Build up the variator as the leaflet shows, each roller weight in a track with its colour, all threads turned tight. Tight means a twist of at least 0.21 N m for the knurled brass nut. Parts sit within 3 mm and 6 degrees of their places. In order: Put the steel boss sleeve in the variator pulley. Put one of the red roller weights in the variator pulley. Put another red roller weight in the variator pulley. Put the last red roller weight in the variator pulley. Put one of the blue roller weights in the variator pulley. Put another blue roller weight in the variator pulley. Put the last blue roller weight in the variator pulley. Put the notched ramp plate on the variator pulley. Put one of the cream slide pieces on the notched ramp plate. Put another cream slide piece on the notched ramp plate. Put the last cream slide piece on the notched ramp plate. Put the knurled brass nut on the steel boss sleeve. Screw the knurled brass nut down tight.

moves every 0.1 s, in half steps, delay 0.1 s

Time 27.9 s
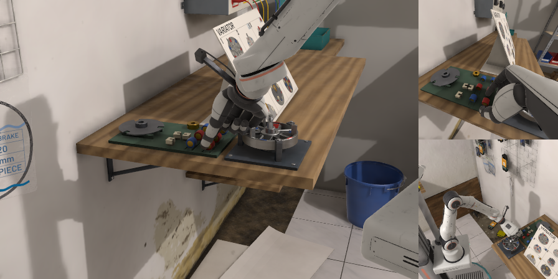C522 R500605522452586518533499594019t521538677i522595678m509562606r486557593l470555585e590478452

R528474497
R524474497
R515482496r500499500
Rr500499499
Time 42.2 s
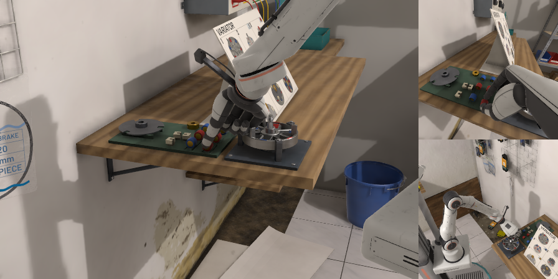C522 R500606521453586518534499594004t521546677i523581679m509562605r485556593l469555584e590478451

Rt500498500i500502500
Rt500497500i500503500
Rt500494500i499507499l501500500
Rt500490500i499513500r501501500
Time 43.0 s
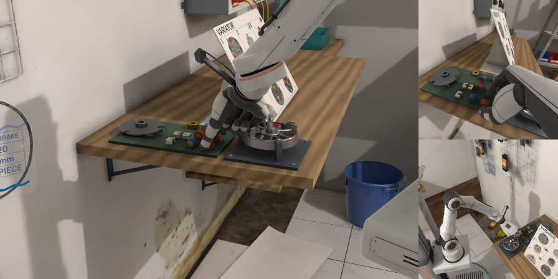C522 R500605521452586518534499594019t521538677i521594678m509562606r486557594l470556584e590478451

Rt500501500l501500501
hold
R506508499r500501501
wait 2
Rl500499500
R507504500t500497500i500503500
R514496497t500496500i500504500
R521484495
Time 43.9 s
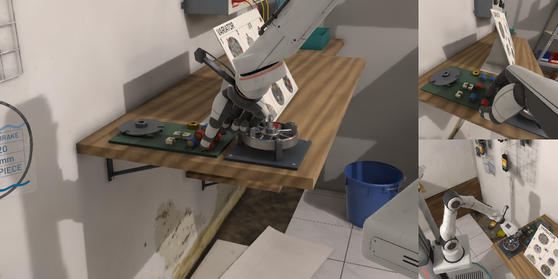C522 R500605521452586518534499594021t521537676i522596678m509562606r486557594l470555585e590478451

R526476493
R521474495
R519478493r499499500l499500499
R512490496l499500499
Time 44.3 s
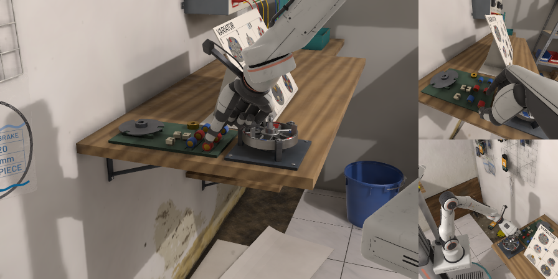C522 R504600520450585518534500594024t521535676i522598678m509562606r486558594l471555585e597476449

Rl499500499
hold
hold
R494510501
R486522503t500502500i500497500
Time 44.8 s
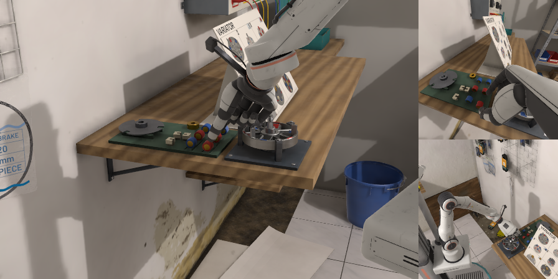C522 R504600520451585518535500594024t521535676i522598678m509562606r486557594l469555584e598476449

R482532502501498503500t500505500i500495500
R483538501i500495500l500500501
R490524501t500504500i500495500
R496516499t500503500i500495500r500500499
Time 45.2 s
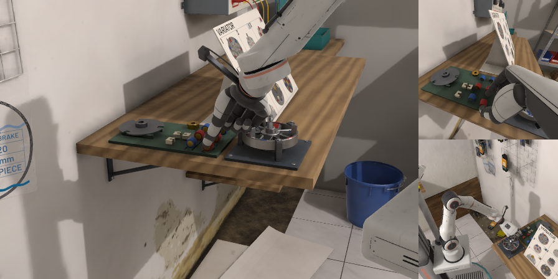C522 R501605520452586518533499594017t521539676i522593678m509562606r485557595l469555584e592478451

R498516499t500504500i500495500
R503510499t500504500i500494500
Rt500504500i501494500
Rt500504500i501494500
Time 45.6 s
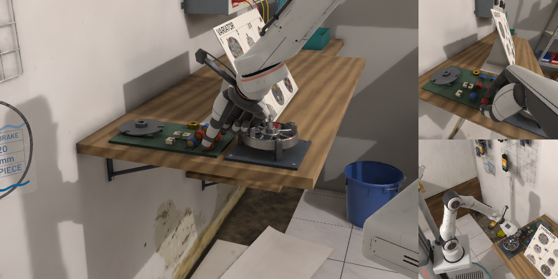C522 R500606520452586518533499594008t522544676i522585678m509562606r485557594l469555584e590478451

Rt500504500i501494500
Rt500504500i500499500
Rt500499500i499505499r501501500
Rt499492500i498512499l501500501
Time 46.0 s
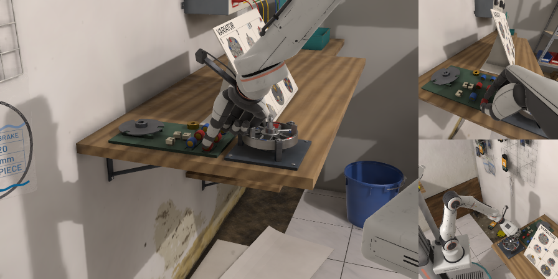C522 R500606520452586518533499594004t522547677i523583679m509562606r485557594l469555584e590478451

Rt499489500i498514499
Rt500493500i499507500
Rt500498500
Rt500501500
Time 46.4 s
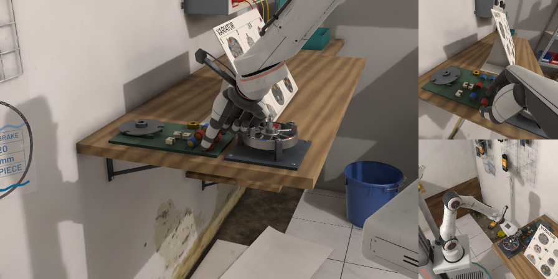C522 R500605520452586518533499594020t521538677i521595678m509562606r486557594l470555584e590478451

Ri500499500r501501501l501500501
hold
R504508501
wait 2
R506506499
R506504499t500497500i500503500
R512496496t500496500i500504500l501500500
R521486495i500503500
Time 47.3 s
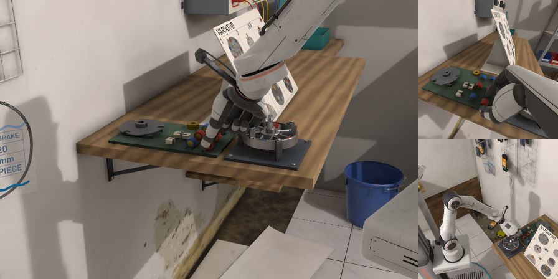C522 R500605520452586518533499594021t521537677i522596678m509562606r486557594l470555585e591478451

R526476493l500500499
R523472494r499499500
R522478493r499499499
Rl499499499
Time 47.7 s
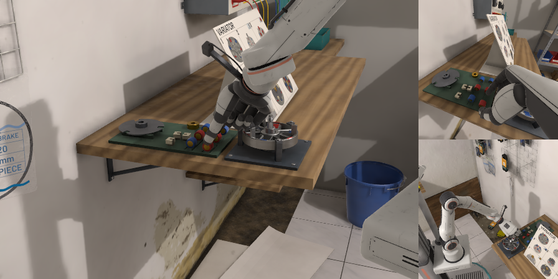C522 R503601520450585518533500594024t521535677i522598678m509562606r487558594l471556585e596476449

hold
R501500498l499500500
hold
hold
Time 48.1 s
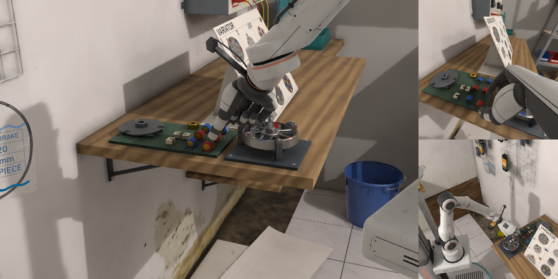C522 R504600519450585518533500594024t521535677i522598678m509562606r486557594l469555584e598476448

hold
R493512503l501500500
R485524504502504501500t501503500i500498500
R481532504501506503500t501505500i500496500
R474540502t500505500
